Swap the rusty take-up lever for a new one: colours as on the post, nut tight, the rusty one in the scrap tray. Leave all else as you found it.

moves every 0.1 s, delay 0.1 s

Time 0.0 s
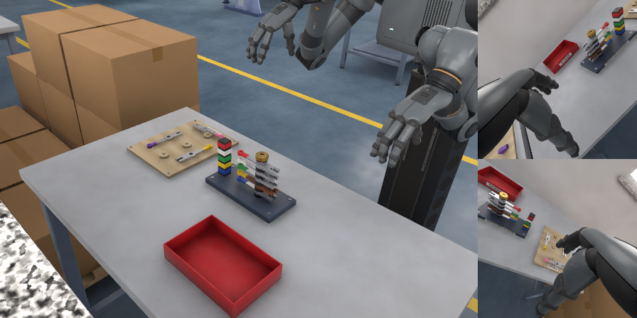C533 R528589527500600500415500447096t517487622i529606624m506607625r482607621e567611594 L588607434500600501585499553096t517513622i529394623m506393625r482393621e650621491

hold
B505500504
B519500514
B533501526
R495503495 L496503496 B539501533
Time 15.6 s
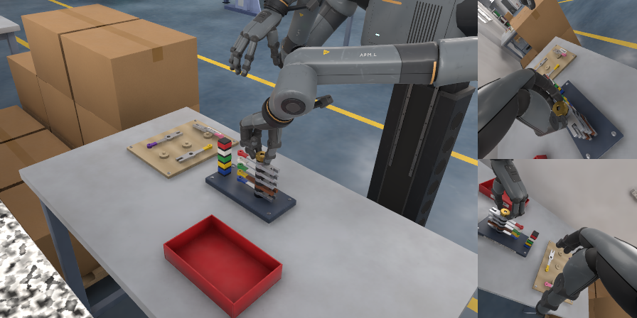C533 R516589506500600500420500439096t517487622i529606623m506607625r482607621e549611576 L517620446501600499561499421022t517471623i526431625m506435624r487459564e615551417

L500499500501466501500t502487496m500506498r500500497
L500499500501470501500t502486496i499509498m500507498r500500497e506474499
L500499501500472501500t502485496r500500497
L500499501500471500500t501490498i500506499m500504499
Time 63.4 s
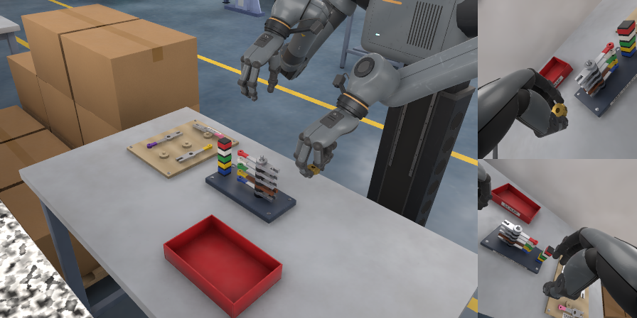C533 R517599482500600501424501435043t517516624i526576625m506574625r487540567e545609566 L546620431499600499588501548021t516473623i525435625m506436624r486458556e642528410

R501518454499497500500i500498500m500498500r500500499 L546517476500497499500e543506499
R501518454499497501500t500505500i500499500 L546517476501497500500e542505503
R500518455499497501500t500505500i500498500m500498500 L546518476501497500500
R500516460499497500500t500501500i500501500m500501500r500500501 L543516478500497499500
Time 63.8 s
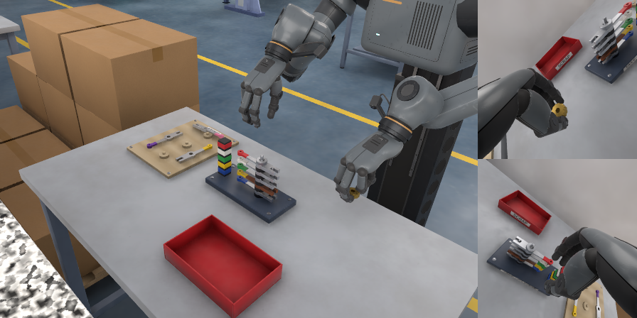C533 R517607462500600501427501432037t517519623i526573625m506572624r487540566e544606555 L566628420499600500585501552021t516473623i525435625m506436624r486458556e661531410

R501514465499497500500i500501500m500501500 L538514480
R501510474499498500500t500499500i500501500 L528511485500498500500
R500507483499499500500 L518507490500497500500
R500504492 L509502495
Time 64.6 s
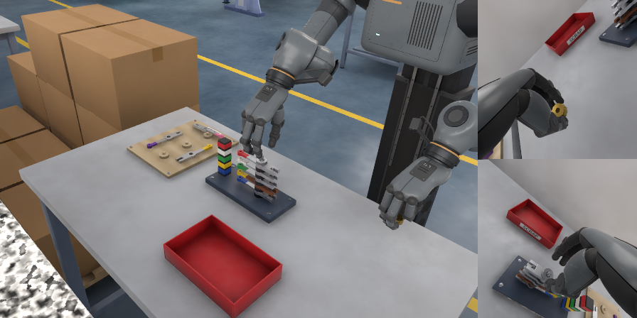C533 R517614445500600500430500429036t517520623i526573625m506573625r487540567e545603544 L584634411500600500583500556021t516473623i525435625m506436624r486458556e677533413

R500508501
R500513501
R500516501
R500515501
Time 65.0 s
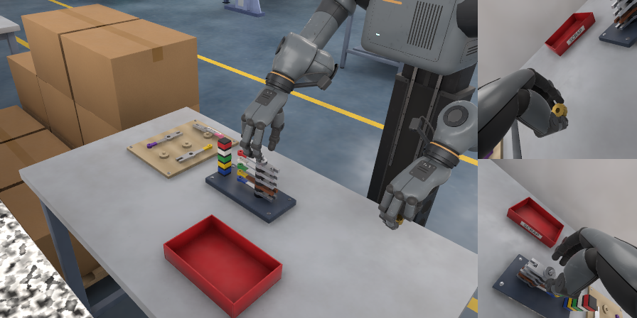C533 R517618445500600500430500429036t517520623i526573625m506573625r487540567e546604546 L584634411500600500583500556021t516473623i525435625m506436624r486458556e677533413

R500510501
R500505500 L500500500
hold
hold
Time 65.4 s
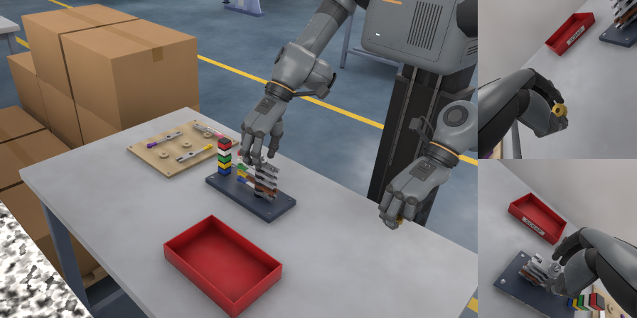C533 R517622445500600500430500429036t517520623i526573625m506573625r487540567e546605547 L584635411500600500583500556021t516473623i525435625m506436624r486458556e677533413

hold
R500501501499501500500t500505500i500495500m500495500
R501502501
Rt500505500i500495500m500495500
R500500500t500504500i500495500m500495500
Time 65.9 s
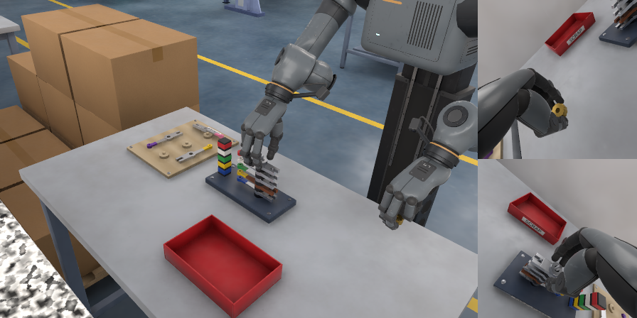C533 R517622446500600500429500430028t517525623i525569625m506569625r487540567e547606547 L584635411500600500583500556021t516473623i525435625m506436624r486458556e677533413

Rt500504500i500495500m500495500
R500500500i500501500m500501500
Rt500504500i500501500m500501500
Rt499500500i500498500m500498500
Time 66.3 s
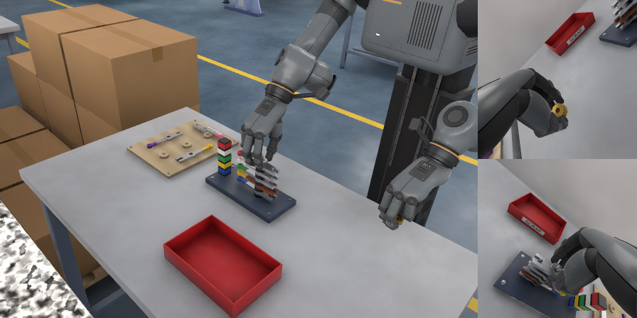C533 R517622445500600499429500430022t517528624i525566625m506566625r487540567e547606547 L584635411500600500583500556021t516473623i525435625m506436624r486458556e677533413

Rt500506498i500494499m500494498r500500499 Lt503484496i499509498m500507498
Rt501512497i499491498m500491497r500500497
Rt502515495i499490497m500490496
R500499501r500500497
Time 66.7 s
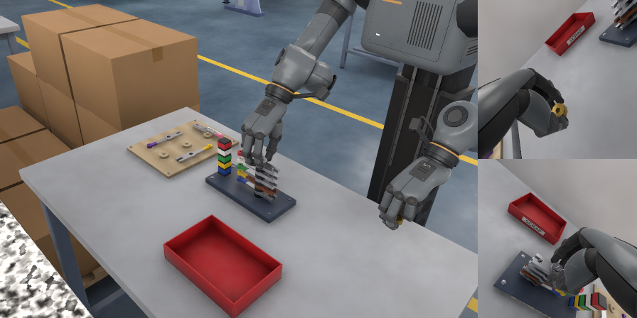C533 R517622445500600499429500430019t517530623i525565625m506565625r487540566e547606547 L584635411500600500583500556021t517473623i525435625m506436625r486458556e677533413

R500494501t501515495r500500497
R500487501t501512496i499493498m500492497r500500497
R500478500t501514496i499492498m500491497r500500497
R502473501t500510498i500494499m500493498r500500497
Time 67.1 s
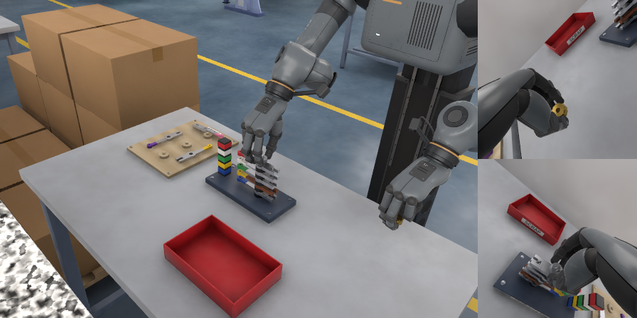C533 R517620445500600499429500430018t517531623i525564624m506565624r487540562e546605547 L584635411500600500583500556021t517473623i525435625m506436625r486458556e677533413

R511474504
R522481508m500494498r500501498
R533494512t501511497r500501498
R541506515t502512497e512512511
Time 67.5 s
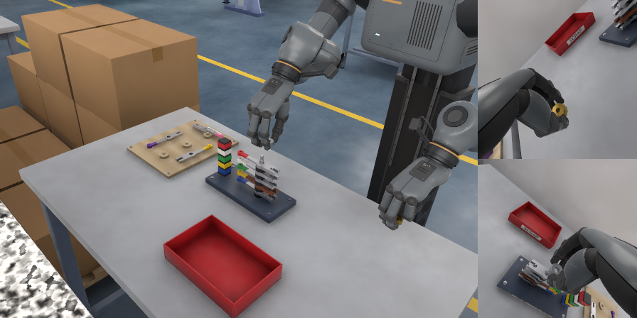C533 R523609448500600499429499430018t516529623i525563625m506565625r487541558e547606546 L584635411500600500583500556021t517473623i525435625m506436625r486458556e677533413

R544511516t502514496i500494498m500493497r500501499e513514514
R544513515t502516495i500493498m500492497
R543515515r500501499
R541519514t501513496i500494498m500493497 Lt501484495
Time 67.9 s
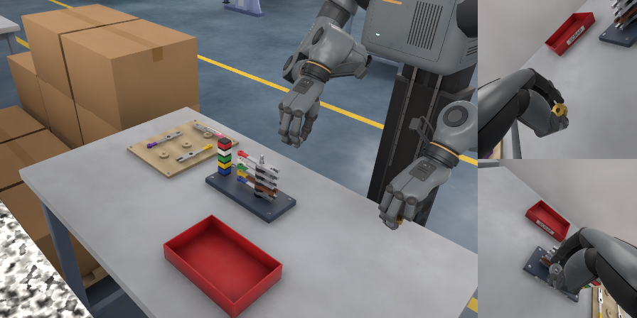C533 R542615454499600499429499430018t517530623i525563625m506565625r487542557e554612552 L584635411500600500583500556021t517473623i525435625m506436625r486458556e677533413

R536527513t501511497i500495499m500493498
R529535510m500494498
R519542507t501511497
R511545504500500499500i500495498e506505519
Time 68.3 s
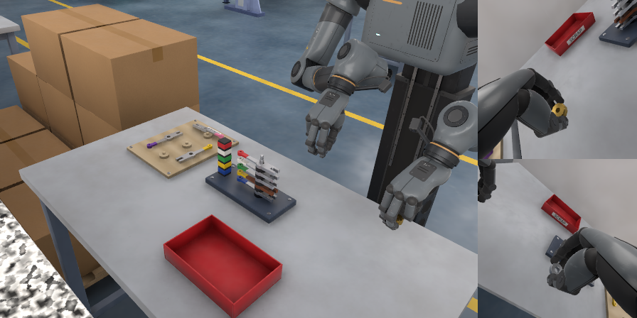C533 R556625459499600499429499430018t517530623i525564625m506565625r486542556e559616558 L584634411500600500583500556021t517473623i525435625m506436625r486458556e677533413

R505542502
R501536501i500494498
R500527500i500495499
R500518500
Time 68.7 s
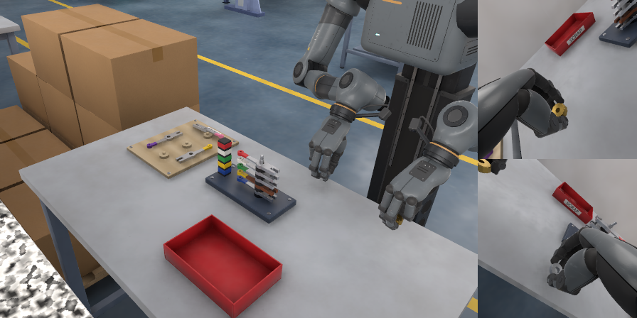C533 R558643460500600500429500430018t517530623i525564624m506565625r486543556e562617564 L584635411500600500583500556021t517473623i525435625m506436625r486458556e677533413

R500509500
hold
hold
hold
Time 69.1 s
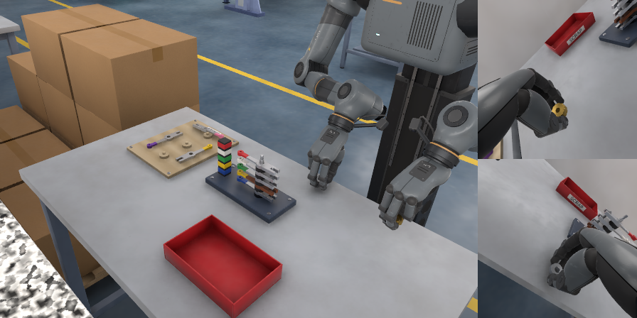C533 R558648460500600499429500430018t517530623i525564625m506565625r486543556e562618566 L584635411500600500583500556021t517473623i525435625m506436625r486458556e677533413

R500500500500499500500t500505499i500497499m500497499
Rt500499500i500499500m500499500
R500500500500499500500i500501500m500501500
Rt500499500i500502500m500502500
Rt500499500i500503500m500503500
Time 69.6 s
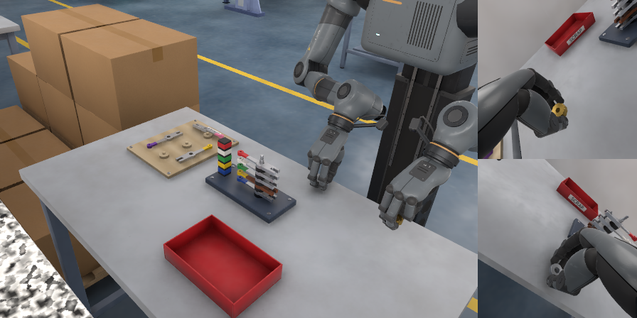C533 R558648460500600500430500429022t516528623i525565625m506566625r486542556e562618566 L584635411500600500583500556021t517473623i525435625m506436625r486458556e677533413

R500498501t500498500i500503500m500503500
R500493501t500493500i501507500m500506500r500499504
R500486500r500499505
R500475500m500503499r500499505
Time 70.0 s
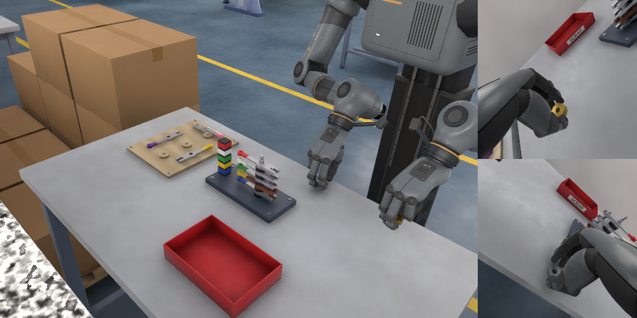C533 R558646460500600499430500429031t516524624i526570625m506571625r487542558e562618565 L584635411500600500583500556021t517473623i525435625m506436625r486458556e677533413

R500466500r500499506
R498458499r500499505e493495485
R494453498r500499504e490493481
R485455495
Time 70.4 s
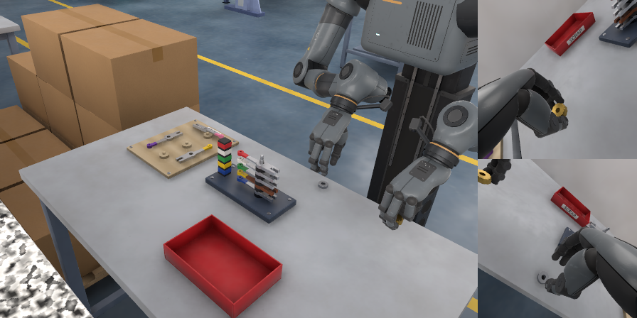C533 R558633460500600499430500429036t516521623i526573625m506573624r487540565e560617562 L584634411500600500583500556021t517473623i525435625m506436625r486458556e677533413

R477461492r500500501
R467469488e480486481
R460479486e476483484
R455486485e479484487
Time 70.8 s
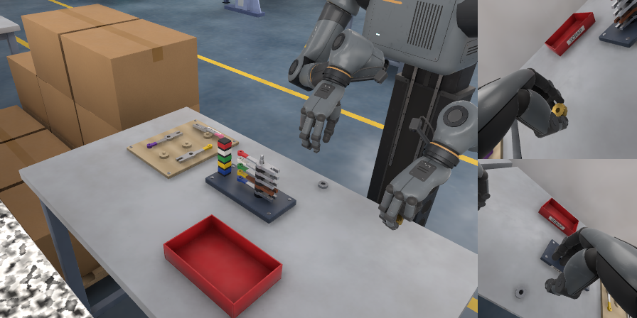C533 R546615456500600500430500429036t516521623i526573625m506573624r487540567e552610551 L584635411500600500583500556021t517473623i525435625m506436625r486458556e677533413

R454490484e483485488
R454491484500501501500e484485488
R455493485e485485489
R463504487
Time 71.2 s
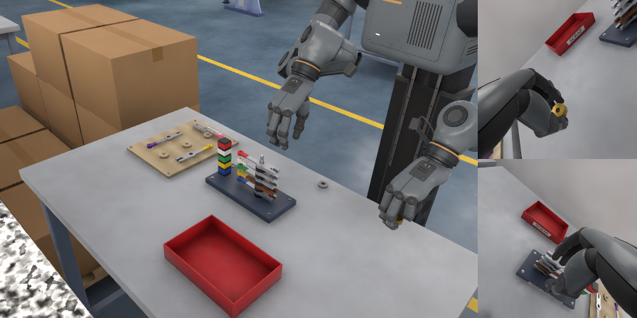C533 R529611450500600500430501429036t516521623i526573625m506573624r487540567e546605547 L584634411500600500583500556021t517473623i525435625m506436625r486458556e677533413

R474515491
R487524496
R496528499
R501525500
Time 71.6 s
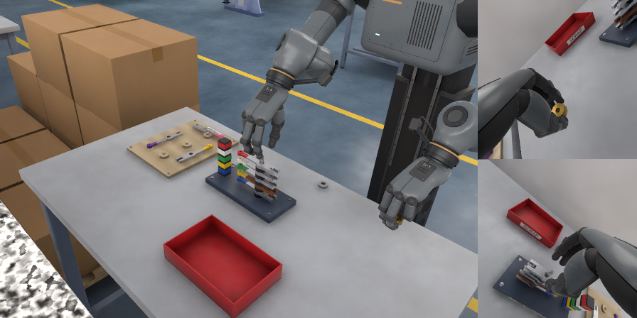C533 R517618445500600500429500429036t516521623i526573625m506573624r487540567e544604547 L584635411500600500583500556021t517473623i525435625m506436625r486458556e677533413

R501518501
hold
R500503500
hold
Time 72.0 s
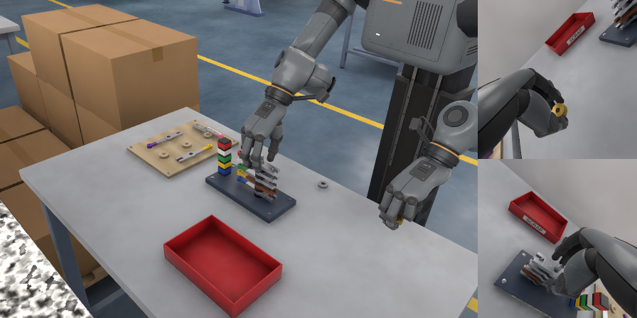C533 R517624445500600500429500429036t516521623i526573625m506573624r487540567e545605548 L584635411500600500583500556021t517473623i525435625m506436625r486458556e677533413

Lt500485496m500508497
Rt500503500i500496500m500498500
R501501501t500505500i499494500m500496500
R501502501m500496500
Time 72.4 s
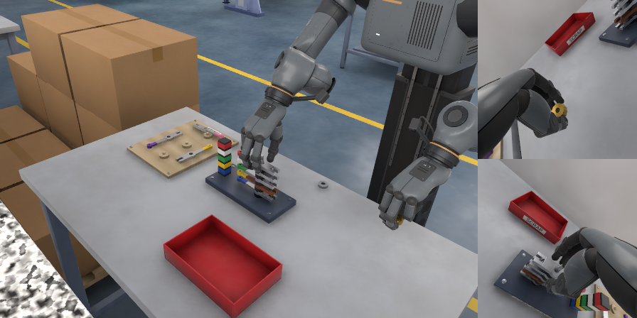C533 R517624445500600500429500429033t516522623i526571625m506572624r487540567e545605548 L584635411500600500583500556021t516473623i525435625m506436625r486458556e677533413

Rt500504500i499494500m500496500
Rt500504500i500499500m500496500
Rt500504500m500496500 Lt503484496
Rt500504500m500501500
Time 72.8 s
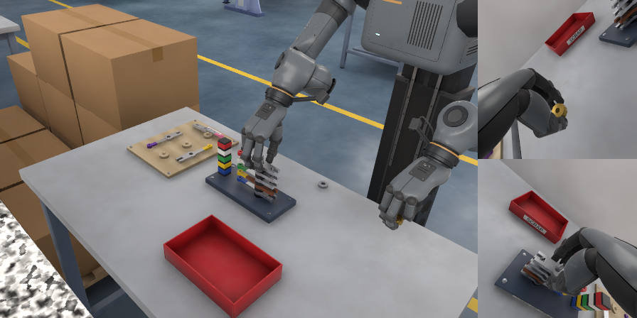C533 R517624445500600500429500429025t516527624i525567625m506568624r487540567e546605548 L584635411500600500583500556021t515473623i525435625m506436625r486458556e677533413

Rt500504500m500501500
Rt501500500i500498500m500499500
Rt501505499i500494499m500495499r500500499
Rt501512496i499491497m500492497r500500497
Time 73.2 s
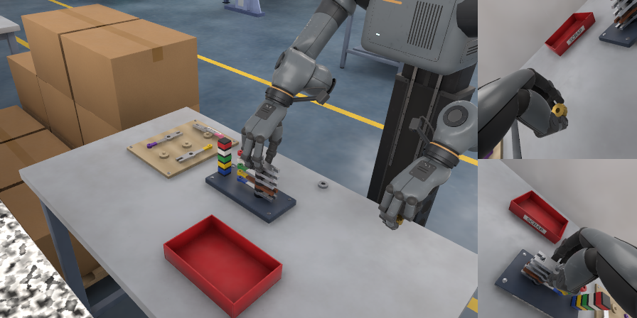C533 R517624445500600500429500429022t517529624i525568625m506568625r487540567e546605548 L584635411500600500583500556021t516473623i525435625m506436625r486458556e677533413

Rt501516495i499490497m500491497
R501499501r500500497
R501492501i499491498r500500497
R500484501m500492497r500500497
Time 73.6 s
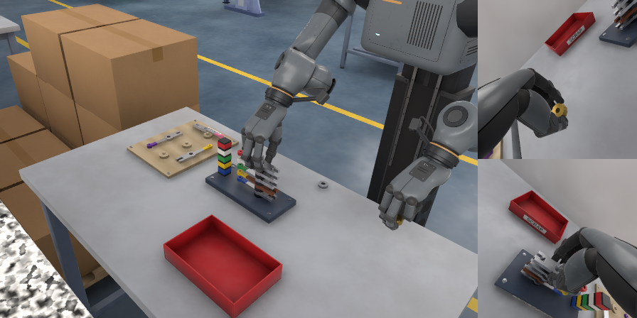C533 R517624445500600500429500429019t517531623i525566625m506566624r487540563e546605548 L584635411500600500583500556021t516473623i525435625m506436625r486458556e677533413

R500473500i499490497r500500497
R503467501r500500497
R513472505500501500500
R526485509500502500500i499492498r500501498
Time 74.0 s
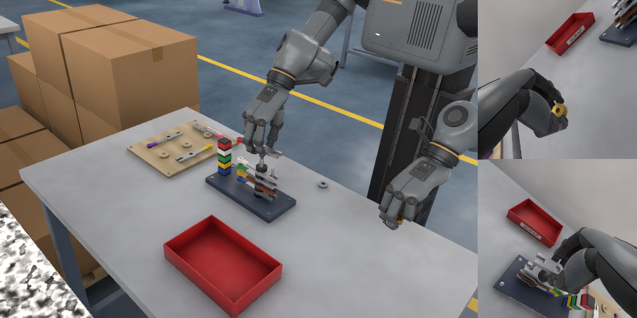C533 R518613446500600500429500429018t516531623i525565624m506566624r487540559e544603546 L584635411500600500583500556021t516473623i525435625m506436625r486458556e677533413

R537501513500503500500e510511507
R543515516501504500500e515515512
R542528515501504500500r500501499e519517515
R537536512500504499500e519517518
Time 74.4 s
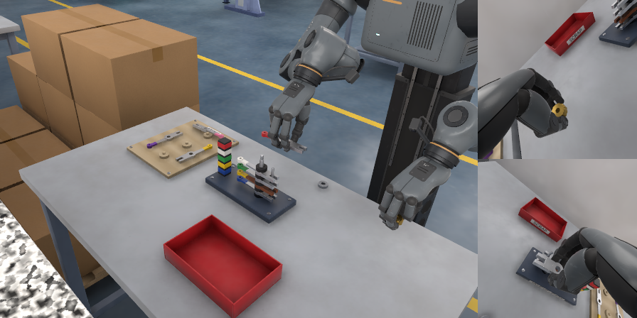C533 R534615452500600500426500433018t516531623i525565625m506566624r487541558e548607548 L584634411500600500583500556021t516473623i525435625m506436625r486458556e677533413

R526544509
R515549506
R507550503
R503545501
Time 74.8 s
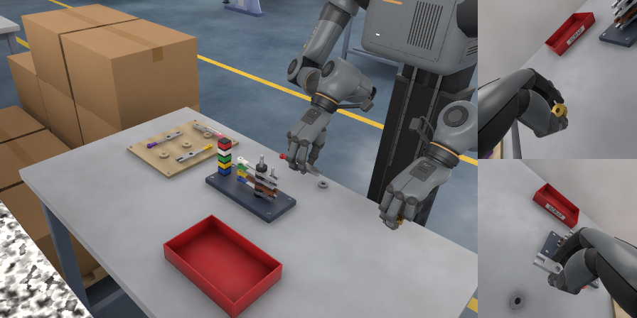C533 R544635455500600500424500435018t516531623i525565625m506566624r487542557e556614557 L584635411500600500583500556021t516473623i525435625m506436625r486458556e677533413

R501533500
R500522500
R500510500
hold
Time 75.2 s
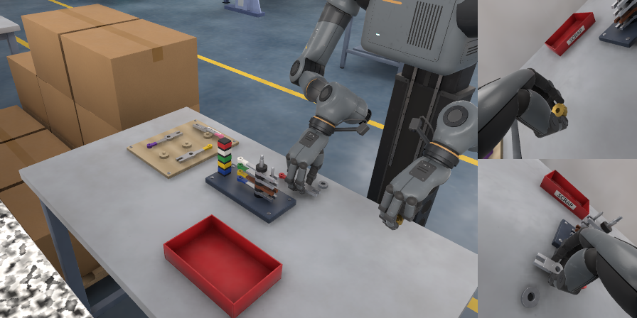C533 R544648455500600500424500435018t516531623i525565625m506566624r487542557e558616560 L584635411500600500583500556021t516473623i525435625m506436625r486458556e677533413

hold
hold
R500500500t502508498i500496499m500496499
R500501500500499500500t501500500i500499500m500499500
Rt500499500i500501500m500501500
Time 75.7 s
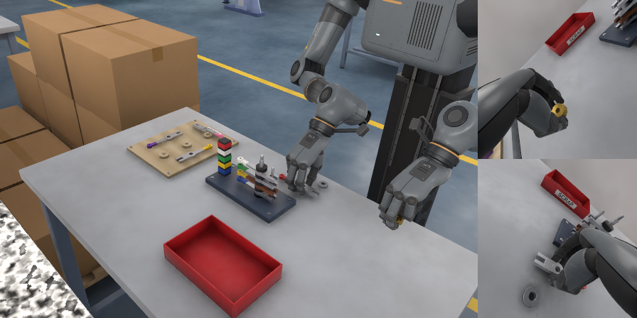C533 R545648455500600500424500435019t516530623i525565625m506566624r487542557e558616561 L584635411500600500583500556021t516473623i525435625m506436625r486458556e677533413

Rt500499500i500502500m500502500
Rt500499500i500503500m500503500
R500499500t500498500i500503500m500503500
R499494500t500493500i501507500m500505500r500499504
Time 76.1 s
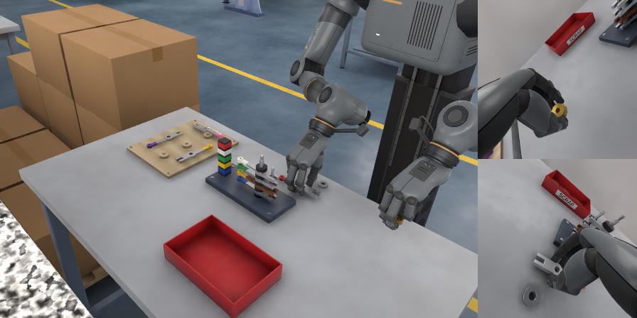C533 R545648455500600500425500434024t516528623i525567625m506569625r487542557e558616561 L584635411500600500583500556021t516473623i525435625m506436625r486458556e677533413

R499487500i501505500m500503500r500499505e495497498
R500477500t501495500m500502500r500499505e493496496
R500467500r500499505
R499459500r500499505
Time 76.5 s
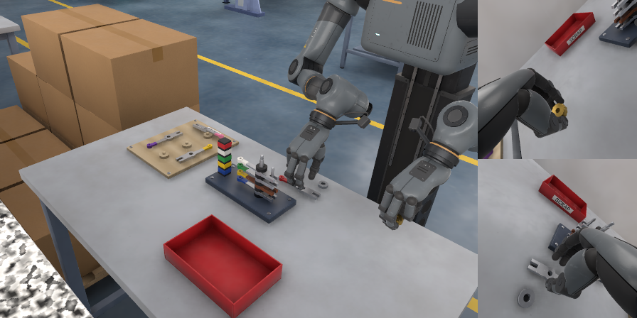C533 R544639455500600500424500434035t517522623i526573625m506573625r487540563e556614559 L584635411500600500583500556021t516473623i525435625m506436625r486458556e677533413

R497455499
R490454497
R482457494500499500500
R473465490500498500500
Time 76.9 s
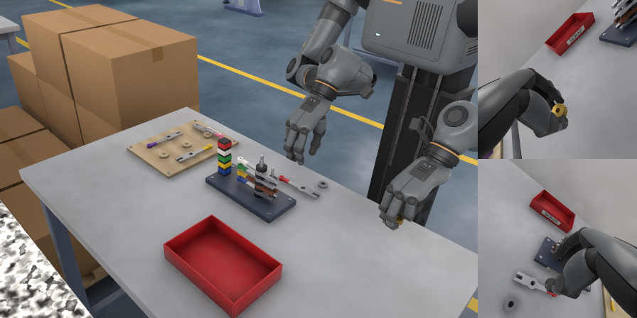C533 R540620454500600500425500434035t517521623i526573625m506573625r487540567e553611552 L584635411500600500583500556021t516473623i525435625m506436625r486458556e677533413

R465473488500497500500
R460481486500497501500e479482488
R458488486500497501500
R465500488500497500500
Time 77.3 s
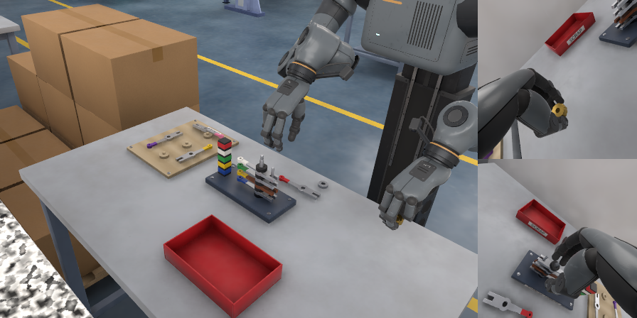C533 R526611448500600500428500431035t517521623i526573625m506573625r487540567e547606547 L584635411500600500583500556021t516473623i525435625m506436625r486458556e677533413

R475513492
R487521496
R497524499
R501523501
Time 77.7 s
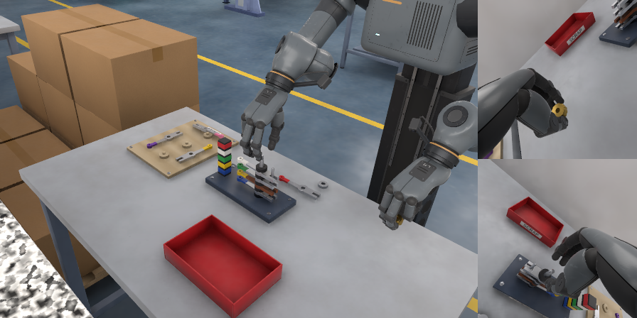C533 R517617445500600500429501430035t517521623i526573625m506573625r487540567e544603546 L584635411500600500583500556021t516473623i525435625m506436625r486458556e677533413

R500521501
R500517501
R501512500
hold
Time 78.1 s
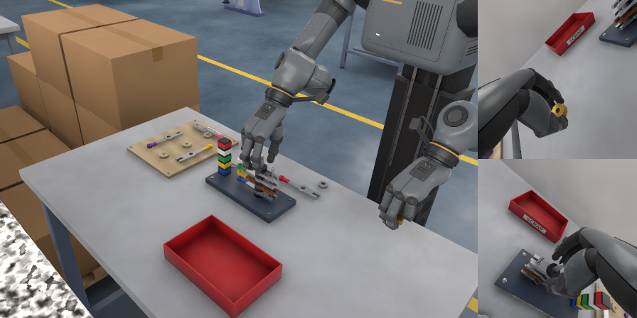C533 R517626446500600500429500430035t517521623i526573625m506573625r487540567e546606549 L584635411500600500583500556021t516473623i525435625m506436625r486458556e677533413

R500501500
hold
hold
R500502500t500505500i500495500m500495500
R499503500500499501500
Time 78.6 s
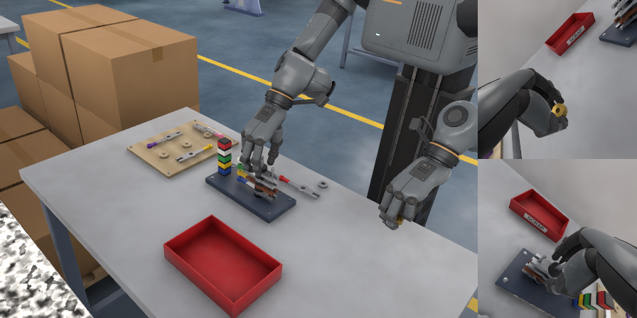C533 R517626445500600500429500430033t517522623i526572625m506572625r487540567e546606549 L584635411500600500583500556021t516473623i525435625m506436625r486458556e677533413

Ri500495500m500495500
R500500501500500500500t500504500i500495500m500495500
Ri500495500m500495500
R500500500t500503500i500499500m500500499
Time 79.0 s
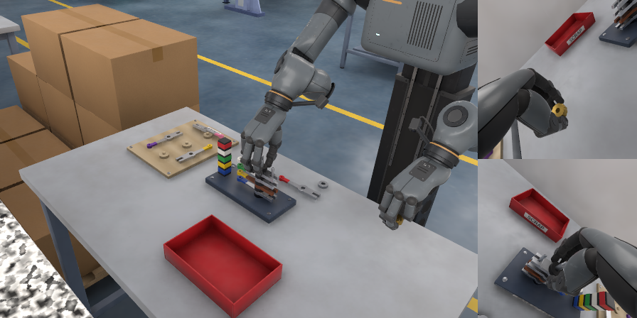C533 R517627446500600500429500429023t517527623i525567625m506567625r487540567e546606549 L584635411500600500583500556021t516473623i525435625m506436625r486458556e677533413

Rt500504500m500500499
Rt500503499i500496499m500497499
Rt501509497i499492498m500493498r500501498 Lt503484496
Rt501514495i499489497m500490497r500500497
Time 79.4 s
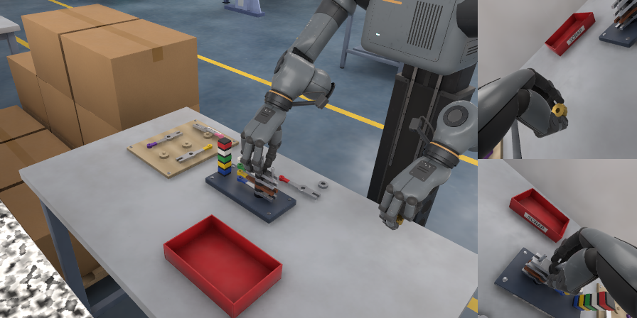C533 R517627445500600500429500429021t517529623i525566625m506566625r487540566e546606549 L584635411500600500583500556021t516473623i525435625m506436625r486458556e677533413

Rt501515495r500500497
Rr500500497
Rr500500497
Rt502514496r500500497
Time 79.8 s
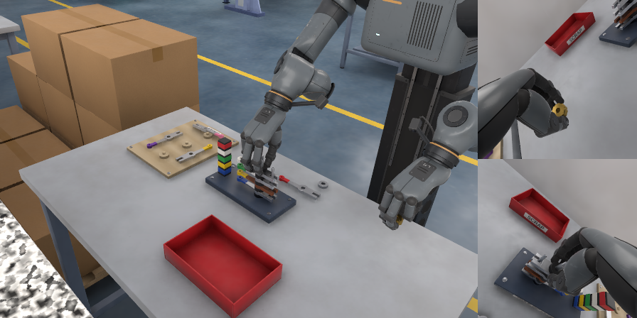C533 R517627445500600500429500429019t517530623i525565625m506565624r487540562e546606549 L584635411500600500583500556021t517473623i525435625m506436625r486458556e677533413

Rr500500497
hold
R501497501r500501497
R501493501
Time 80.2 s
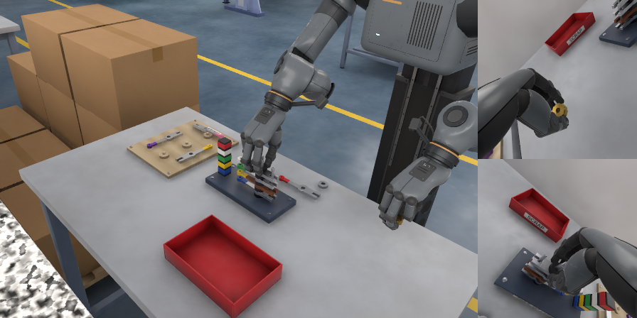C533 R517627445500600500429500429019t517530623i525565625m506565624r487540559e546606549 L584635411500600500583500556021t517473623i525435625m506436625r486458556e677533413

R501486500
R501479500t501514496r500501499
R501474501
R501472500
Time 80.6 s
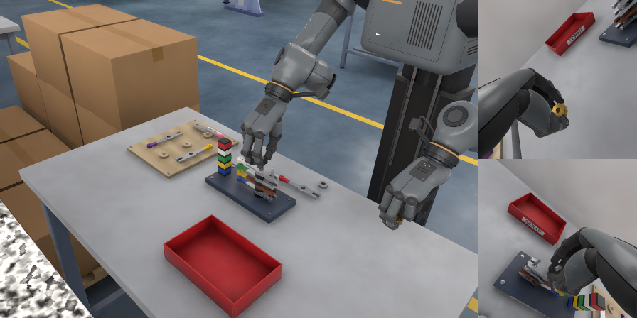C533 R517619446500600500429500429019t517530623i525565625m506564624r487542557e545604547 L584635411500600500583500556021t517473623i525435625m506436625r486458556e677533413

R506473504
R517478511
R529490518e504507510
R538503524
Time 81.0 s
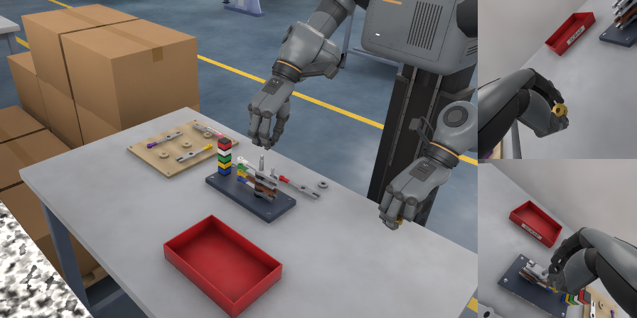C533 R524610450500600500429500429019t517530623i525565625m506564624r487542557e545604548 L584635410500600500583500556021t517473623i525435625m506436625r486458556e677533413

R542513527
R544516527
R542521526 Lt501484496
R537529523500500499500
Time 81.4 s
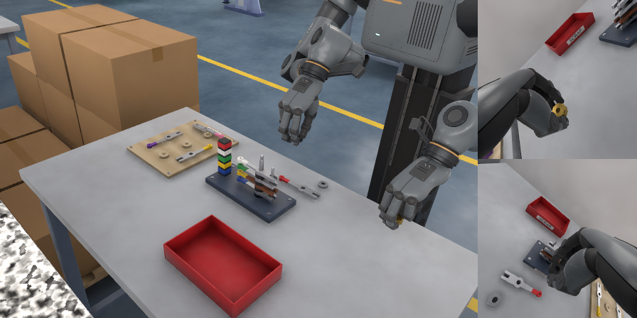C533 R542617461499600500429499429019t517530623i525565625m506564624r487542557e552612558 L584635411500600500583500556021t517473623i525435625m506436625r486458556e677533413

R530539518
R520546512e512508527
R511549507e508504523
R504547503e506503517
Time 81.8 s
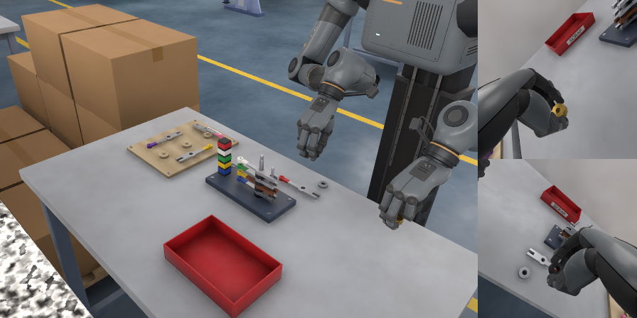C533 R551633466500600500429500429019t517530623i525565625m506564624r487542557e557616567 L584634411500600500583500556021t517473623i525435625m506436625r486458556e677533413

R501539500e505502511
R500528500
R501516501
R500506500
